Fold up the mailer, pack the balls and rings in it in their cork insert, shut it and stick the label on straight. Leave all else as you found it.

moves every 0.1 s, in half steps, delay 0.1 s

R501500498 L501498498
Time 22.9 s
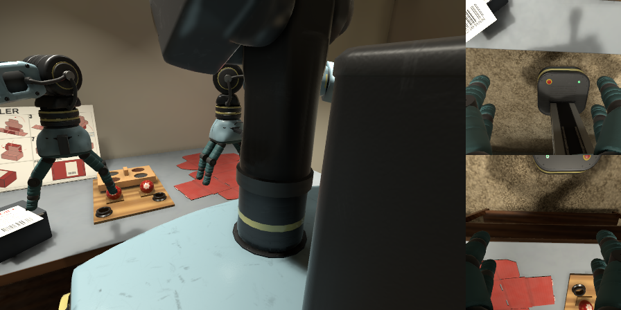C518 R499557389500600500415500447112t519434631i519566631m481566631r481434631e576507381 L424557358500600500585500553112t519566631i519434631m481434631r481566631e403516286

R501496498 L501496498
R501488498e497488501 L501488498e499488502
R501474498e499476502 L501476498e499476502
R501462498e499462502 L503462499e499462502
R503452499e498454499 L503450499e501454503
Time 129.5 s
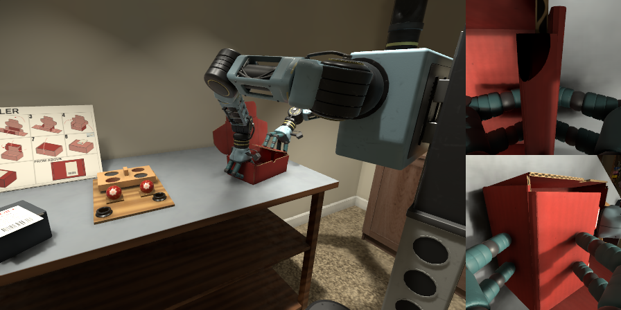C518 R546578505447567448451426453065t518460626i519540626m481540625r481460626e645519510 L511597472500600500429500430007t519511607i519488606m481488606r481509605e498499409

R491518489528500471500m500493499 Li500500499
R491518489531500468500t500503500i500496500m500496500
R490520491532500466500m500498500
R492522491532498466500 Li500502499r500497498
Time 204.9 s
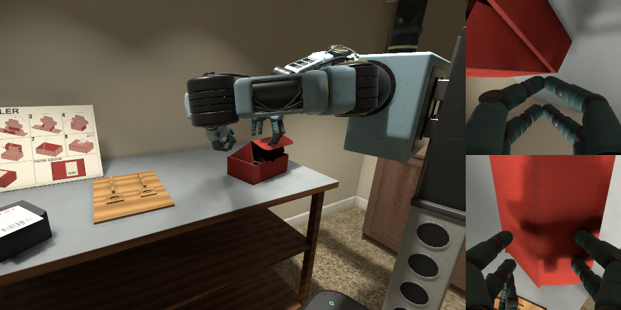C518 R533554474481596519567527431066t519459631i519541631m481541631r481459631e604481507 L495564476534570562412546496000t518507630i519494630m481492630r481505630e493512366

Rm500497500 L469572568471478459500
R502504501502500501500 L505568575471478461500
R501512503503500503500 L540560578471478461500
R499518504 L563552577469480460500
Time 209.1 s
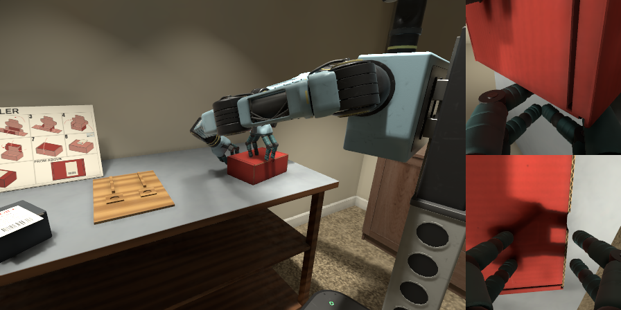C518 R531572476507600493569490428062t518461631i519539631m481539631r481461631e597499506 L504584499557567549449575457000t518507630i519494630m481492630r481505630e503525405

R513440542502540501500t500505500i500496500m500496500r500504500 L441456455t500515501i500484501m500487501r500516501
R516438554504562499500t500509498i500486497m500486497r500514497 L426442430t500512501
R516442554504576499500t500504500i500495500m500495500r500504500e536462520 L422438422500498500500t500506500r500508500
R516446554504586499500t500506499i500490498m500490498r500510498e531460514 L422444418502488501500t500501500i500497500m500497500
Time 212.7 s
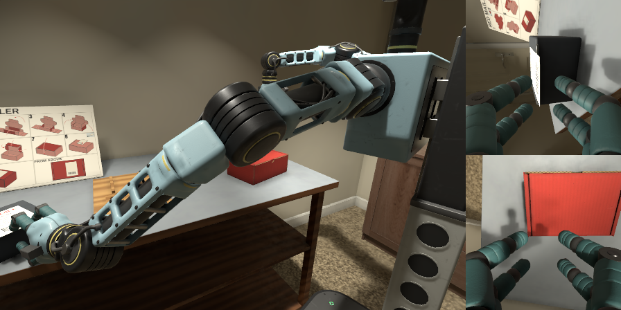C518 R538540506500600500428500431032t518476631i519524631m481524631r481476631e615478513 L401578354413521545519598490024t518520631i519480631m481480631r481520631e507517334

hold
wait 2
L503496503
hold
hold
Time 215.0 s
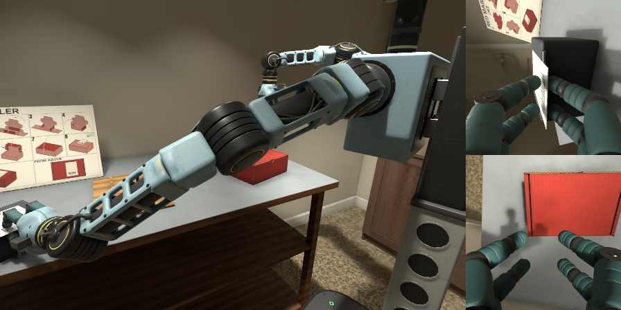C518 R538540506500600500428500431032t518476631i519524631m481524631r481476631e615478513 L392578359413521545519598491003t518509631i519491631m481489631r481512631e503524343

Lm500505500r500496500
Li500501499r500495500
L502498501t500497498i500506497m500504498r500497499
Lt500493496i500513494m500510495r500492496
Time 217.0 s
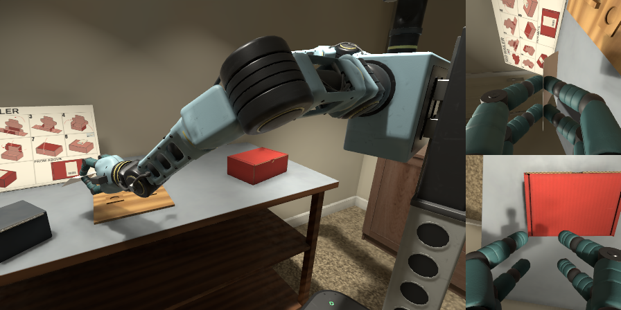C518 R538540506500600500428500431032t518476631i519524631m481524631r481476631e615478513 L417560392418521553518598488000t518506631i519494631m481494631r481506630e513504326

L580500604500512500500
L580496604502512501500
L583498601502512501500
L586498598500514500500
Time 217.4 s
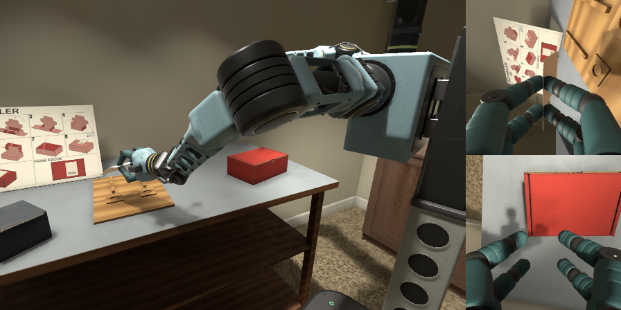C518 R538540506500600500428500431032t518476631i519524631m481524631r481476631e615478513 L431560411422521559517598487000t518506631i519494631m481494631r481506630e511505328

L590498593500514500500
L595498590500514500500
L599498583500512500500
L603498576500512500500
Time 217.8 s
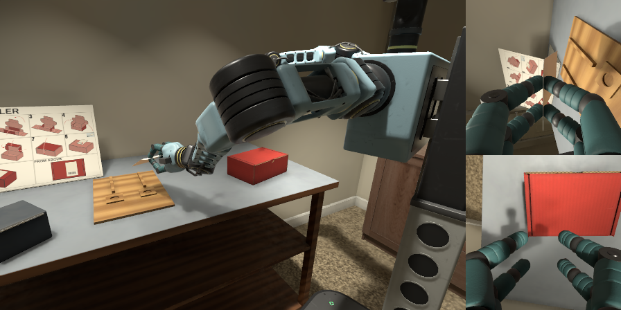C518 R538540506500600500428500431032t518476631i519524631m481524631r481476631e615478513 L447560429427521565516598486000t518506631i519494631m481494631r481506630e509509331

L610498570500512500500
L613498566502510501500e479528533
L614498565502508501500e478536541
L613496566e474542555
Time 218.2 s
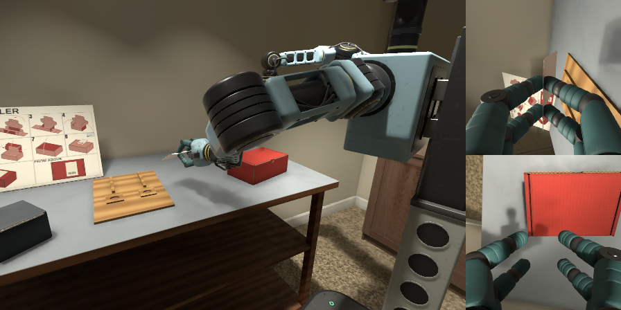C518 R538540506500600500428500431032t518476631i519524631m481524631r481476631e615478513 L466561442431521570515598485000t518506631i519494631m481494631r481506630e506514336

L614500565
L614498565
L614500563
L614498563
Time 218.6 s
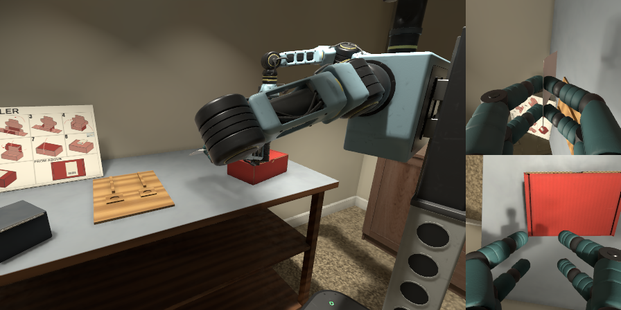C518 R538540506500600500428500431032t518476631i519524631m481524631r481476631e615478513 L486560454433521571514598485000t518506631i519494631m481494631r481506630e501523346

L614498563
L615498565
L615500565e520570620
L614500565e532564622
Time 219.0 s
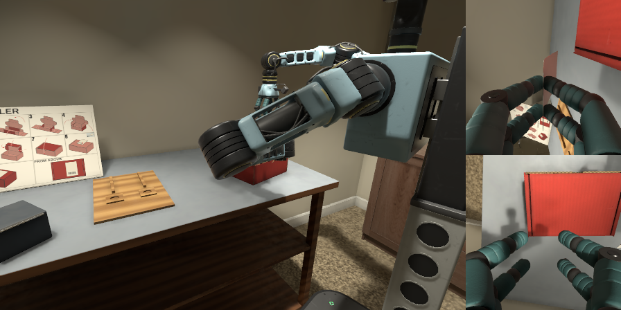C518 R538540506500600500428500431032t518476631i519524631m481524631r481476631e615478513 L506560465433521571515598485000t518506631i519494631m481494631r481506630e501536364

L614498563e545560618
L616496563e569572603
L616498563e594582586
L609498559e607582567
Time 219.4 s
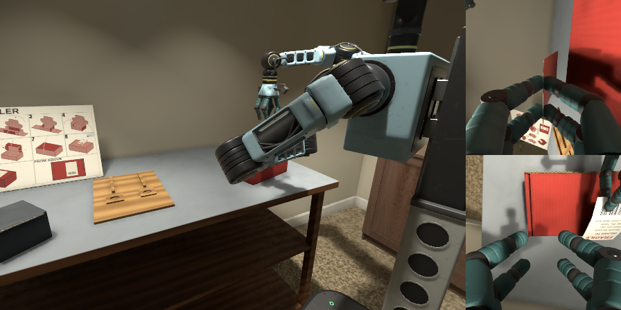C518 R539540506500600500428500431032t518476631i519524631m481524631r481476631e615478513 L526561477432521571514598485000t518506631i519494631m481494631r481506630e509549385

L575498539e580554539
hold
hold
hold
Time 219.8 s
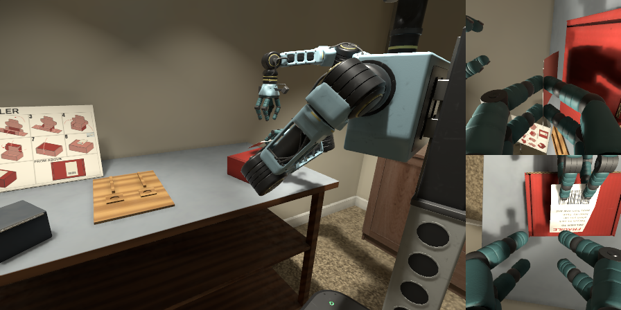C518 R539539506500600500428500431032t518476631i519524631m481524631r481476631e615478513 L541560485432521570515598485000t518506631i519494631m481494631r481506630e524559395

hold
hold
hold
L501500498
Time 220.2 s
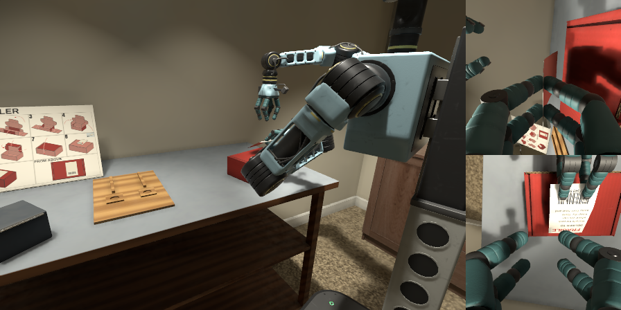C518 R539540506500600500428500431032t518476631i519524631m481524631r481476631e615478513 L541560485433521571515598485000t518506631i519494631m481494631r481506630e523559394

L499502496
hold
hold
hold
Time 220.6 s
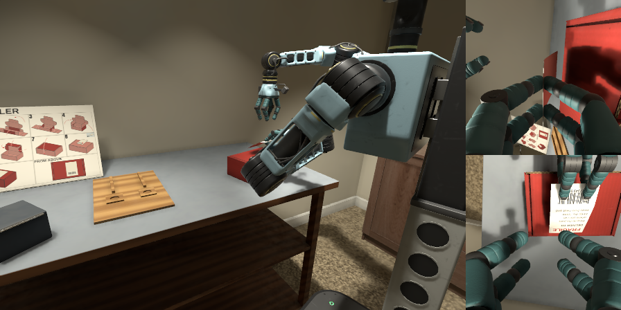C518 R539540506500600500428500431032t518476631i519524631m481524631r481476631e615478513 L541561485433521571515598485000t518506631i519494631m481494631r481506630e523559394

R486530485 L498516499498500499500
R470560469 L496532499495502496500
R459582459 L496536499487502489500
R459586459 L496528499479500480500e513512492
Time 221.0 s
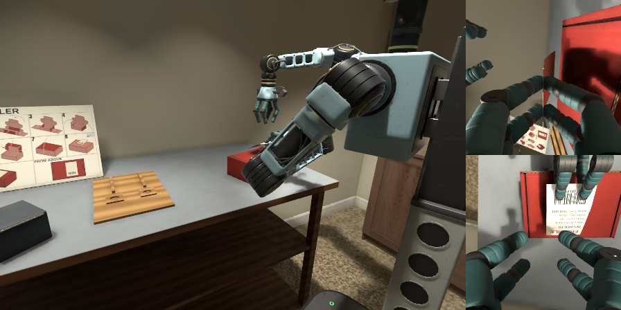C518 R536544504500600500428500431032t518476631i519524631m481524631r481476631e612480512 L540563485433522571515598484000t518506631i519494631m481494631r481506630e523560393

R467592466 L501520498474500477500e525518494
R478594476 L503516499473500474500e533522494
R490584484 L503512499476500477500e530520497
R498570493 L500508500481500481500e525514500
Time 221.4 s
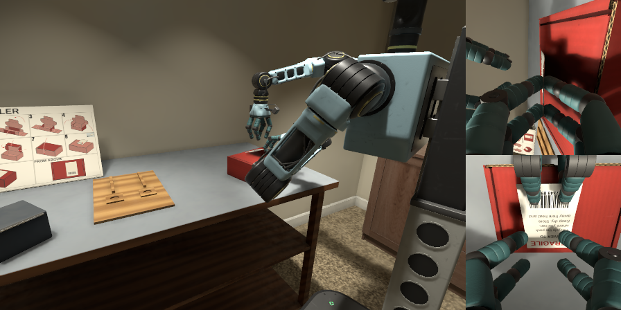C518 R530561498501600500428500431032t518476631i519524631m481524631r481476631e603488509 L540568485437541566527591470000t518506631i519494631m481494631r481506630e527563391

R501554496 L502504501489500490500e516508501
R503540499
R503530499
R503522499
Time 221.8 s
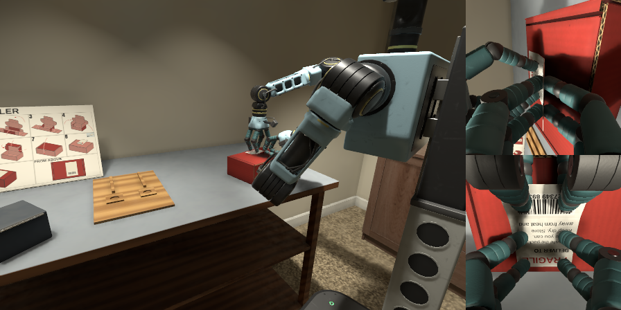C518 R529572497500600500428500431032t518476631i519524631m481524631r481476631e601493509 L540570485441552562535586462000t518506631i519494631m481494631r481506630e530564392

hold
R502514501
Rt500500501
Rm500499500
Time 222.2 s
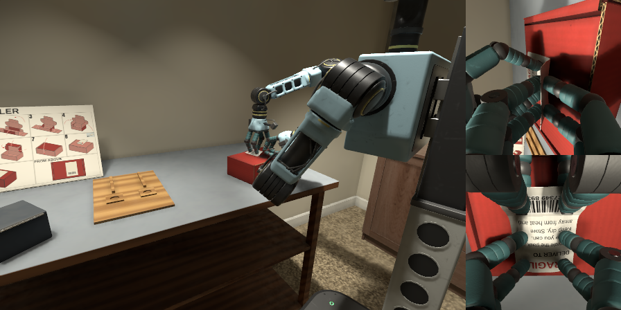C518 R529573497500600500428500431032t518476631i519524631m481525631r481476631e601494509 L540570485441552562535586462000t518506631i519494631m481494631r481506630e530564391

hold
Lt500505500i500497500m500497500r500503500
Ri500500501 Lt500504499
L503494497
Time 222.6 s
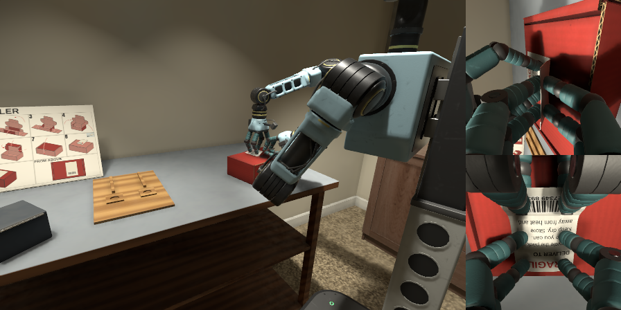C518 R529573497500600500428500431033t518476631i519524631m481525631r481476631e601494509 L540570485441552562535586462000t518507631i519494631m481494631r481507630e530564392

Lt500504499i500497500m500497500r500503500
Li500497500m500497500r500503500
Lt500501498m500496500
Lt500496498i500497499m500496500r500502499
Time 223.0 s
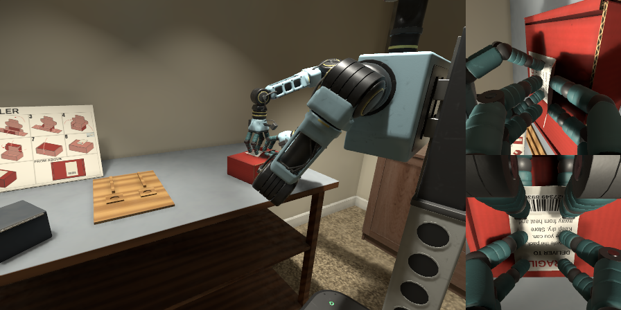C518 R529574497500600500428500431033t519476631i519525631m481525631r481476631e601494509 L540570485441551562535586462008t518515631i519491631m481491630r481514632e530564391

hold
hold
Rm500498501r500499501
Lt500496501i500494501m500494501r500494498
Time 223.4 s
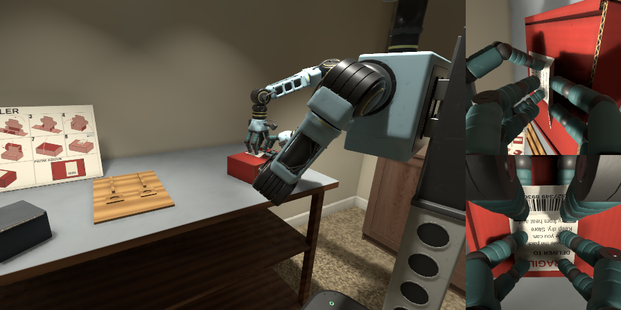C518 R529574497500600500428500431033t519476631i519524631m481525631r481476631e601494509 L540570485441551562535586462010t518514631i519489630m481487631r481516631e530564392

hold
Lt500496501
Rm500499500 Lt500496501r500493498
Ri500500499 L503498499500502500500t500497500
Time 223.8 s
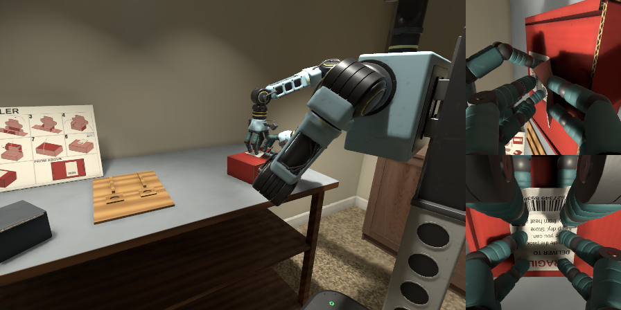C518 R529574497499600500428500431033t519476631i519524632m481524631r481476631e601494509 L540570485441551562535586462011t518511632i519484631m481483631r481515631e530564391

L503498497500508500500t500499499
Rt500500499 L503500497500514500500t500502498r500501500e493504477
Rr500499500 L504500495500520500500t500504499e494506467
L504498493500522500500t501504499
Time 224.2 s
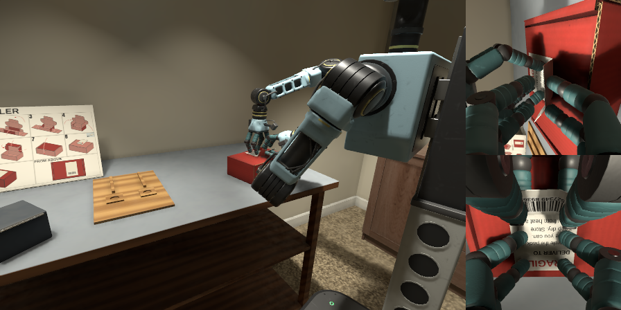C518 R529574497500600500428500431032t519476631i519524631m481524631r481476631e601494509 L540570485444551565533586461013t518512632i519483631m481482631r481510630e529564390

L504496493500518500500t501502498r500502501e496504467
Rm500499500 L507498492500514500500t501498498e503506472
Rt500500501 L506498494500508500500t500497499r500499500e511510478
L507500492t499497501r500496499e515510486
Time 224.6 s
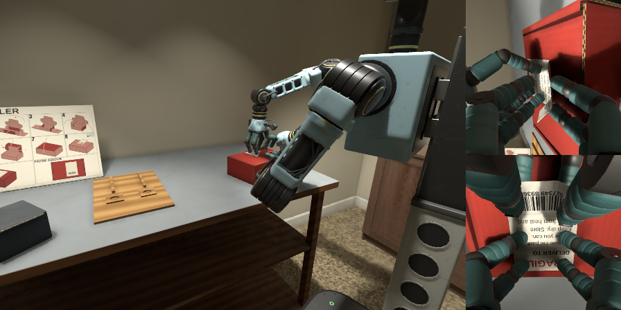C518 R529574497499600500428500431032t519476630i519524631m481524631r481475631e601494509 L541570484452552571529586457016t519515630i519483631m481482631r481514631e529565384

L506498494t499496501r500493497e513508492
Rr500500501 L509498492t498496501
L509496490t498496501r500494498
L512496489
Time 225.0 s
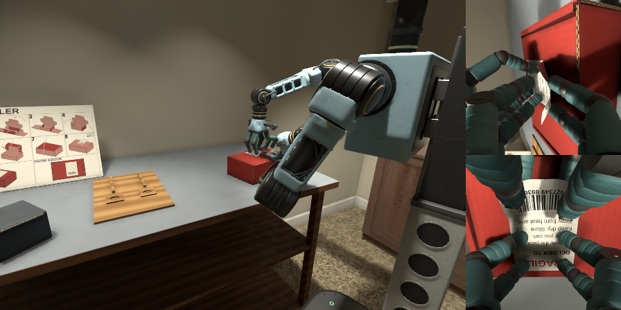C518 R529574497500600500428500431032t519476631i519524631m481524631r481476631e601494509 L541570483453552572528586457013t518512631i519483631m481482631r481514632e531567382

L515496486t499497499
Rt500499500 L518496483t500499498r500496498
hold
L509496490
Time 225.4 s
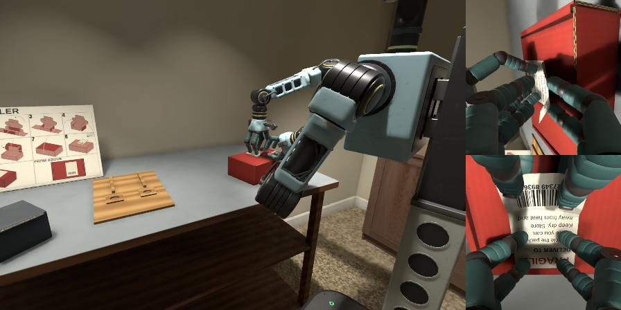C518 R529574497500600500428500431032t519476631i519524631m481523631r481477631e601494509 L543570482453552572528586457012t517511633i519483631m481482631r481512632e531567381

Rm500501501r500498501 Lt502500498r500500499
Lt501500499r500501499
Lt501501500r500502499
Rm500502501 Lr500500499
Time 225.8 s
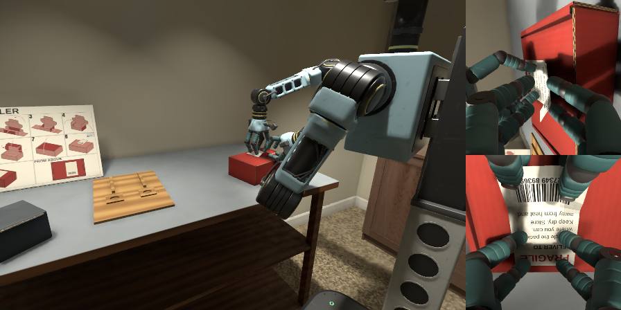C518 R529574497499600501428500431033t519475631i519524631m481523631r481477631e601494509 L544570481453551572528586457012t518511630i519483631m481482631r481515632e532567380

R502510501 L503498497r500498499
R502512501r500497502 L506500496r500494498
Rm500503501 L506502494r500493498
L506504494t500501500i500499500m500499500r500497499
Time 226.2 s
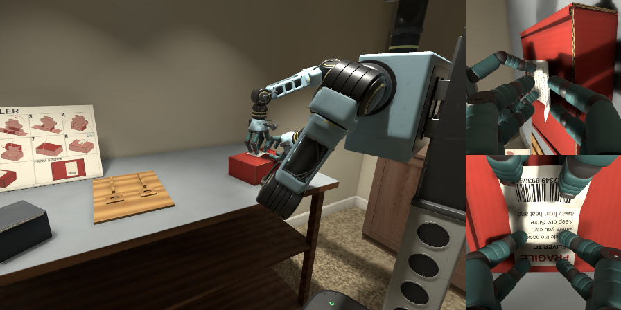C518 R529574497499600501428500431033t519475631i519524631m481523631r481477631e601494509 L544570480453551572528586457013t519512631i519483631m481482631r481515631e532567380

Rr500496501 L506504494i500498500r500501500
Rm500504501 L506502494t500502500
L507500492i500498500r500502501
L509500490
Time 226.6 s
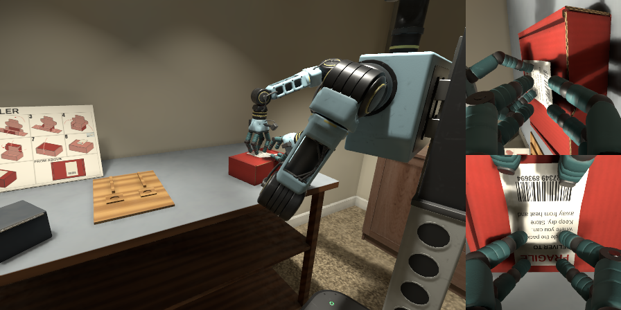C518 R529574497499600501428500431033t519475631i519524631m481523631r481477631e601494509 L546570479453551572528586457015t519513631i519482631m481481631r481513630e532568380

Rm500505501 L510500489
Rt499501500r500496502 L510500489
Rr500495502 L507498492
Rm500506502
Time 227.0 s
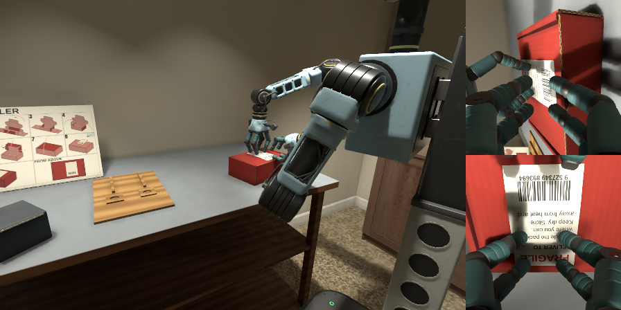C518 R529574497499600501428500431033t519475631i519524631m481523631r481477631e601494509 L547570477453552572528586457017t519514631i519480631m481481631r481514631e533568379

L502500501
hold
Rr500494502
Rt501500500m500507502 L500500500
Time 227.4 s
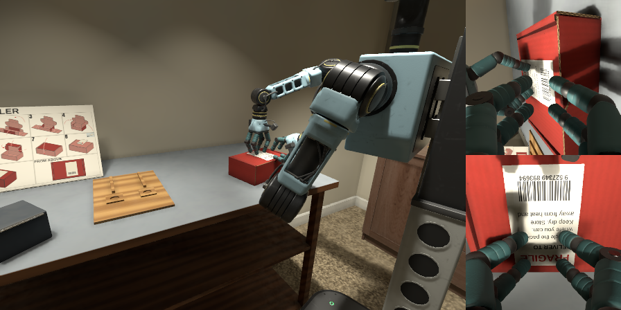C518 R529574497499600501428500431032t518476631i519524631m481523631r481477631e601494509 L548570477453552571528586457017t519514631i519480631m481481631r481514631e533568379

hold
R502510501 L504500495
R502506501r500493502 L513500487
R502498501m500508502 L501502465508496507500
R502486501 L475504435522490518500
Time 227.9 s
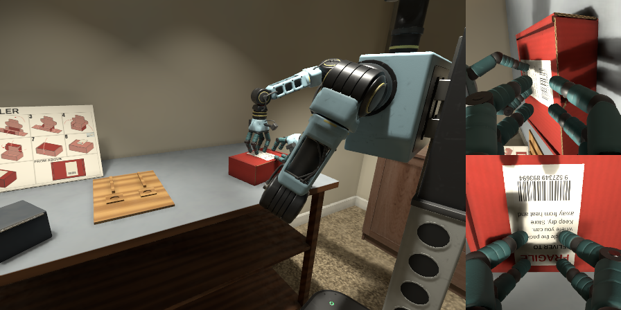C518 R529574497499600501428500431032t519476631i519524631m481523631r481477631e601494509 L549570475453551572528586457017t519514631i519480631m481481631r481514631e533568378

R509482492 L451506410534486526500
R522484478498502499500m500500499r500499500 L439506398539484530500
R526500473m500496499r500504499 L437508397542482533500
R519516481m500495498r500505498 L434512399541480535500
